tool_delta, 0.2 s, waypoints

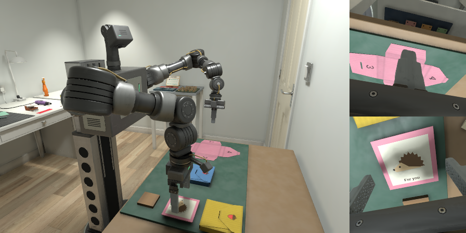R 15 455 559, 0 100 0, -34 0 -94, 110. L 214 412 1137, -9 97 -23, 94 0 -34, 0. Base. Camera 521, 0 32 95, 100 1 0

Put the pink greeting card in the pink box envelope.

R500500520500500500500 L500500500500500500501 B500500500
